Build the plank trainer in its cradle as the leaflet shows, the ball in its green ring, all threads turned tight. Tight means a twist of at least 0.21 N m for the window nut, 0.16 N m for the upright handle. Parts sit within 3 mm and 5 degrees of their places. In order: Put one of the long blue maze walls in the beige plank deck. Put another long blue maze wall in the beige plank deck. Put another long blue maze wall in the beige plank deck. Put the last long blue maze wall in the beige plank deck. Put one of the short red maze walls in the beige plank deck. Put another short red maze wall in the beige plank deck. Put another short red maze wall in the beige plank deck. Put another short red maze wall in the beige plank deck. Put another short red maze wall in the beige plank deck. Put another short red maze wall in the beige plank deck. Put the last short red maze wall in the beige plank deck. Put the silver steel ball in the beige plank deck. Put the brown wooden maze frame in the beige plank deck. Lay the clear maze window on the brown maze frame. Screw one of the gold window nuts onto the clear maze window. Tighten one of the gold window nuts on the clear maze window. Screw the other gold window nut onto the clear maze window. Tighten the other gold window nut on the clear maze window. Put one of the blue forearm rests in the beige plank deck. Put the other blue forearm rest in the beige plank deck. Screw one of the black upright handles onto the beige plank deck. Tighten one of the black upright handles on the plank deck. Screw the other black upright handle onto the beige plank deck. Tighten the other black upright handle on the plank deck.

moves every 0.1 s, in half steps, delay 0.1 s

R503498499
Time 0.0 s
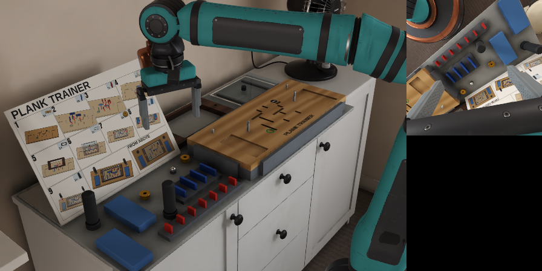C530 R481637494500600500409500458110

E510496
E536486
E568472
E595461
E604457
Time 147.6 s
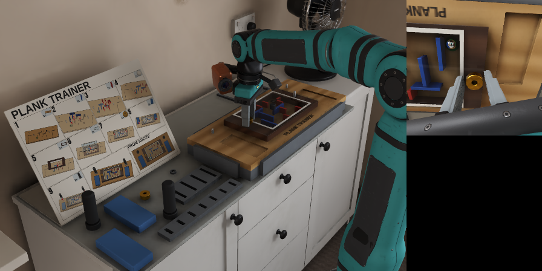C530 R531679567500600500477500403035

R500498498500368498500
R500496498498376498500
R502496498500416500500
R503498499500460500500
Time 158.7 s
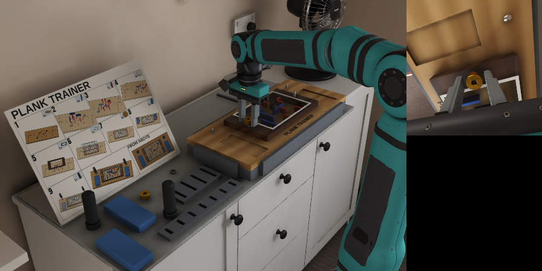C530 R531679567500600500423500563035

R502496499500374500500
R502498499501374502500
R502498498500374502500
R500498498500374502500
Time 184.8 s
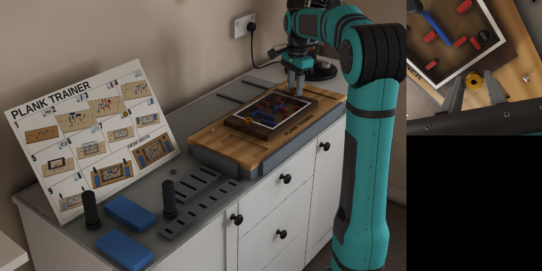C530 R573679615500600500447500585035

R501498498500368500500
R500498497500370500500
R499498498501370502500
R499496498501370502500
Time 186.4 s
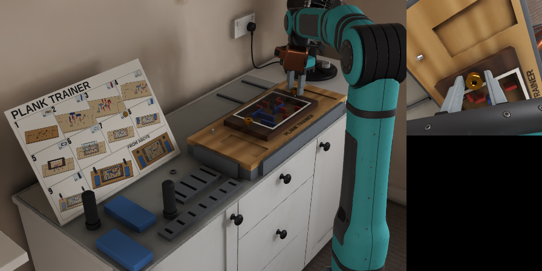C530 R573678615500600500565501424035

R500498497499376499500
R501496497499414498500
hold
hold
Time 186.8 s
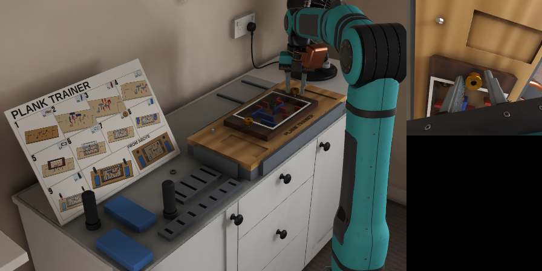C530 R573678615500600500598500481035

R497498496502500500500
hold
hold
R500496498500500500465
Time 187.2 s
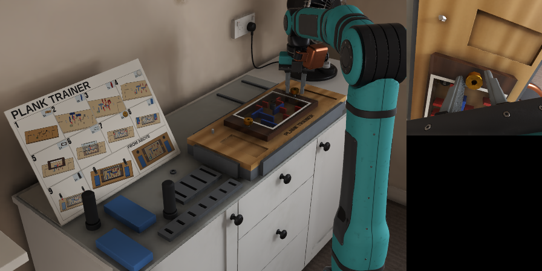C530 R572678615500600500598500482035

hold
hold
hold
R502498498500508500500
R502498498500546500500
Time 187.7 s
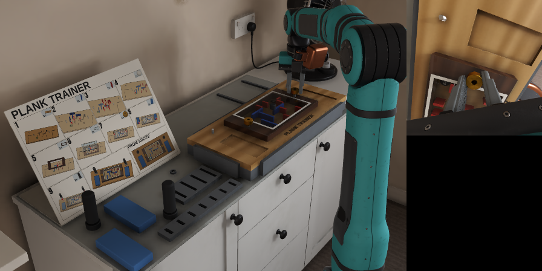C530 R572678615500600500598500483026

R500498498500590500500
R500498498500620500500
R499498498500630500500
R502498499500630500500
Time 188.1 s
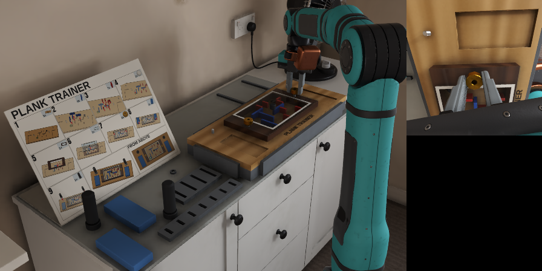C530 R572678615500600500581500442026

R501498499500630500500
R501498498500630500500
R501498498500632500500
R500498500500632500500
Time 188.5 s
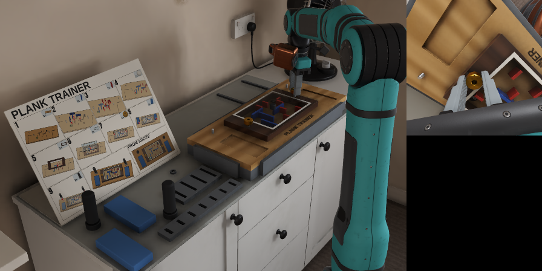C530 R572678615500600500513500401026

R500498500500630500500
R500498500500630500500
R500498500500630500500
R500498500502632499500
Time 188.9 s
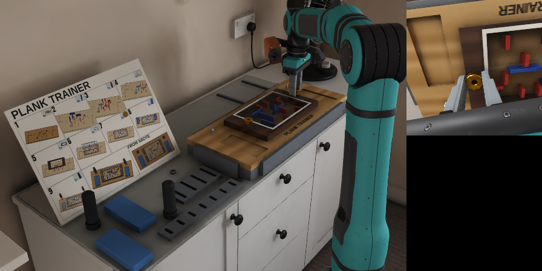C530 R572678615500600499428500430026

R500498500503630500500
R500498500503630499500
R500498500502630498500
R502498500502632498500
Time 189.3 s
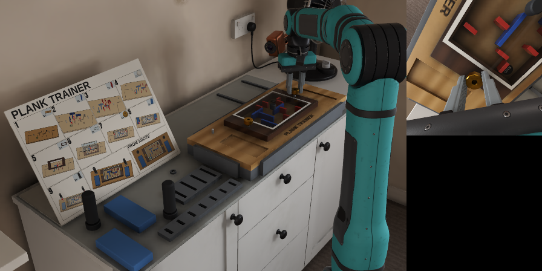C530 R572678615500600499400500505026

R502498500502632498500
R502498499501630497500
R502498499500630497500
R501498499500630497500
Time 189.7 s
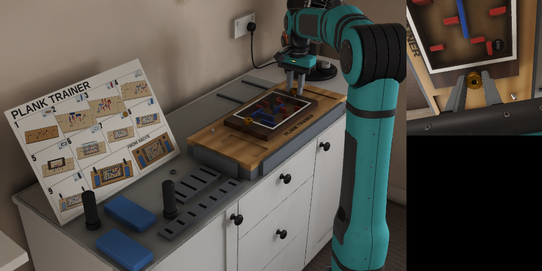C530 R572679615499600500436500577026

R501498498499630497500
R502498501499630497500
R502498500500630498500
R502498500500632500500
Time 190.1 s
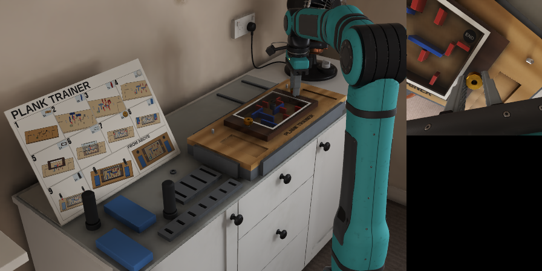C530 R572679615500600500502500600026

R502498500500632500500
R502498499499632498500
R502498499499622498510
R501498498500584500509
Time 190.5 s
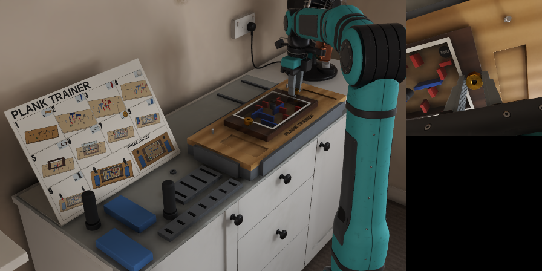C530 R572679615500600500581500558026

R501498498500542500500
hold
R499496497500494500500
R499496497500452500500
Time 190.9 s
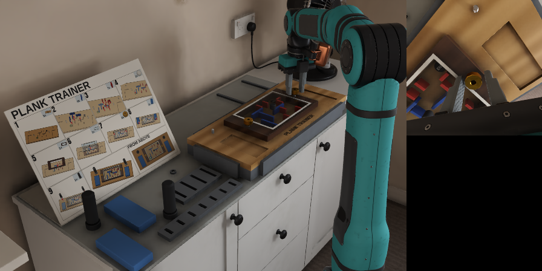C530 R573679615500600500594500533035

R501496498500410500500
R501498498500378500500
R499498497500370500500
R499498499500370500500
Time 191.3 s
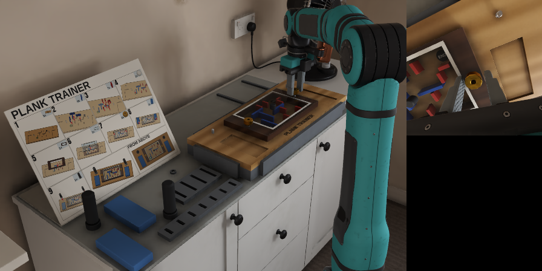C530 R573679615500600500570500571035

R499498498500370500500
R499498498500370500500
R499496496502368500500
R500496496502368500500
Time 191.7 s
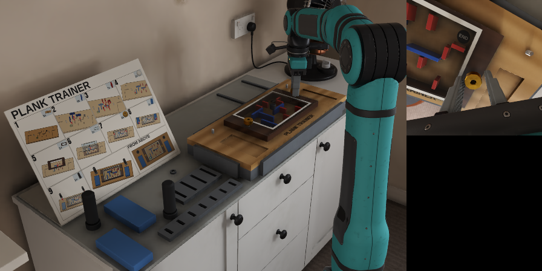C530 R573679615500600499496501600035

R501496498502370501500
R501498498499370502500
R498498499499370502500
R499498498501370502500
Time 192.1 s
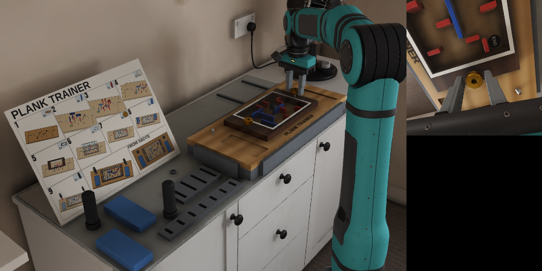C530 R573679615500600500417501556035

R499498498501370502500
R501496497501370502500
R500498498500368500500
R498498498500370500500
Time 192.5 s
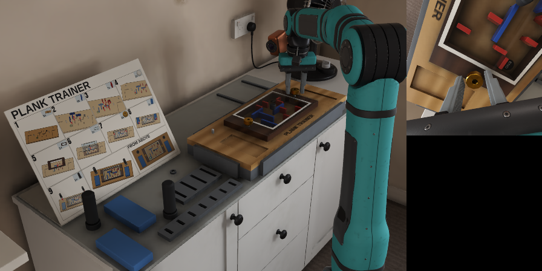C530 R573679615500600500402500478035

R499498497500370500500
R499496497500370500500
R500496497499368501500
R500498497498368501500
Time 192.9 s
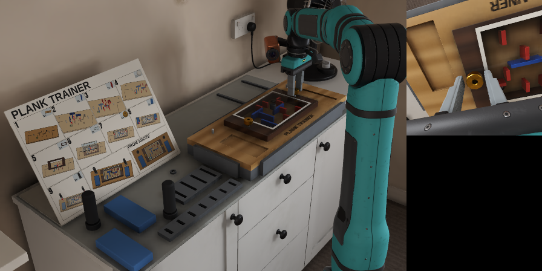C530 R573678615500600501450501414035

R499498498500370500500
R500498498500370500500
R498496498500370500500
R500498498498370500500
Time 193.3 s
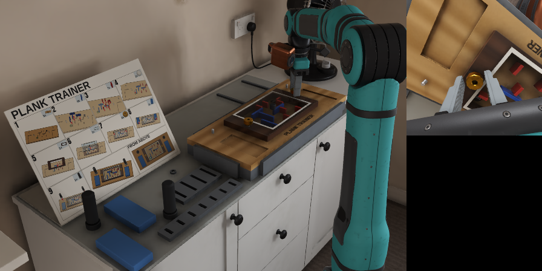C530 R573678615500600500529501404035

R501498498501370498500
R500498497501370498500
R499496499500376500500
R499498498499414498500
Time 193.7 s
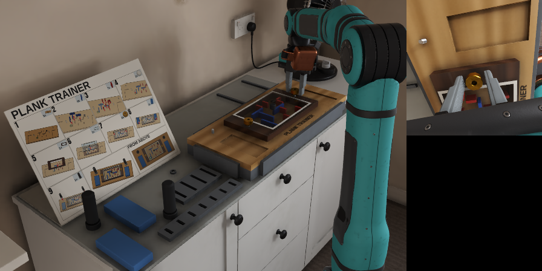C530 R573679615500600500585501447035

hold
hold
R499496496500500500500
hold
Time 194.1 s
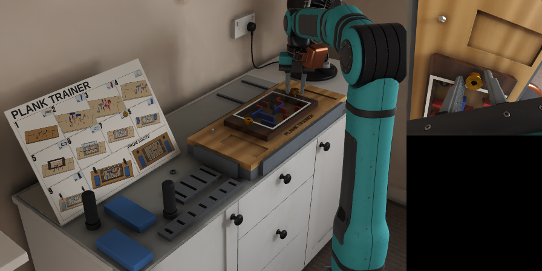C530 R573679615500600500598500483035

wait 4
R497498496
hold
hold
hold
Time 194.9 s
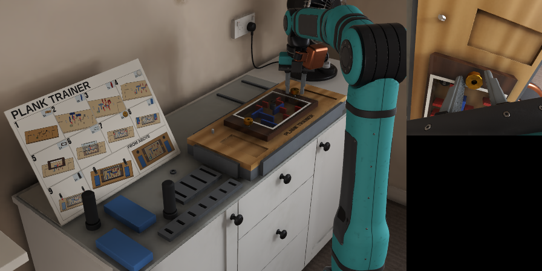C530 R572679615500600500598500483035

R500498498500500500465
hold
hold
hold
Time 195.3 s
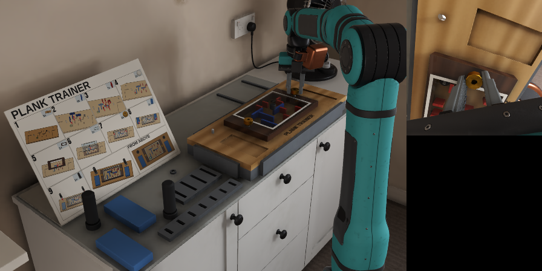C530 R572679615500600499598500482027

R500496498502508500500
R500496498502546500500
R500496498500588500500
R499498498500620500500
R499498498500628500500
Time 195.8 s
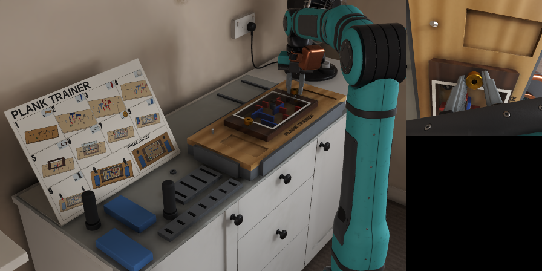C530 R572679615500600500591500459027

R499496498500630500500
R500496497500630500500
R499496497502630501500
R499496497502630501500
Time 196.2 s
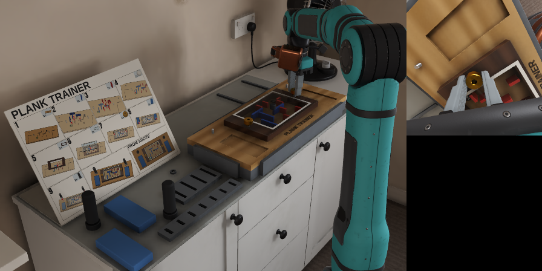C530 R572679615500600500533500406027

R500496498500632500500
R500498498500632500500
R499498498502630499500
R499498498502630499500
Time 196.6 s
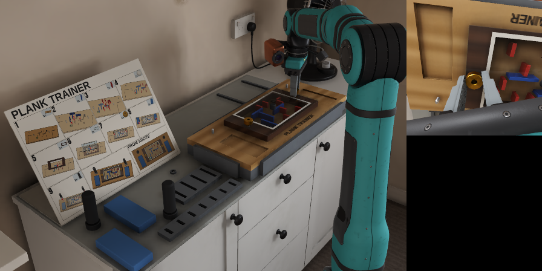C530 R572679615500600499453499412027

R500498497501630499500
R500498497501632498500
R499498497503630499500
R499498496502630498500
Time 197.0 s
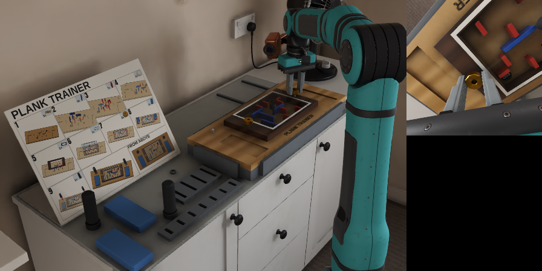C530 R572679615500600499403500474026

R498496496502630500500
R499496496500630500500
R499496496500630500500
R499498498499630498500
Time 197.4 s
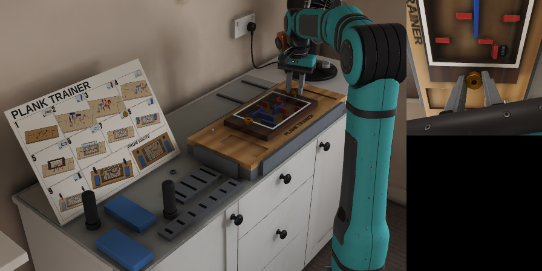C530 R572679615499600500415499553026

R500498497499632499500
R499498497498632499500
R499498497498632499500
R498498498498630500500
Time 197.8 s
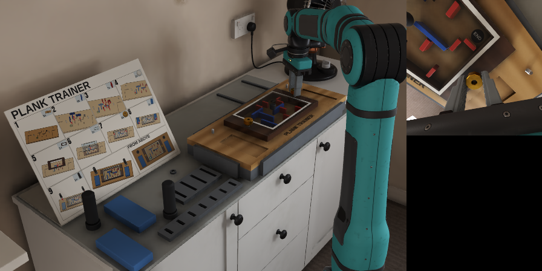C530 R572679615499600500482499598026

R500498496498630500500
R499498496498630500500
R498498496498630501500
R498496497498624501510
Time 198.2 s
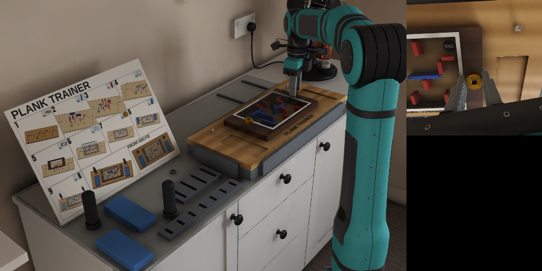C530 R572679615500600501559499581026

R498496496499586502509
hold
R501498498
R500498500498492499500
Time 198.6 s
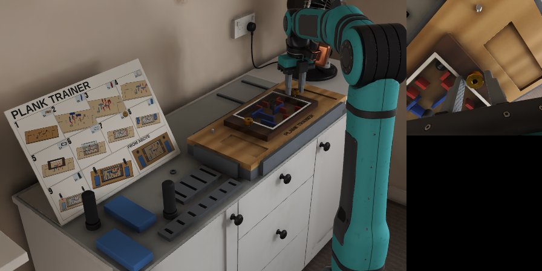C530 R572679615500600501594500535035

R501498498500454500500
R499498497500410500500
R499498497500380500500
R499498497500370500500
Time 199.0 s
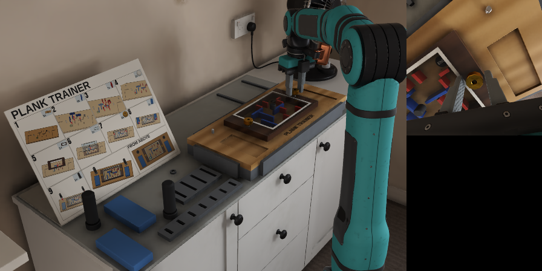C530 R572679615500600500583500556035

R499498499500370500500
R501496497502370499500
R499496498502370499500
R500496498502370500500
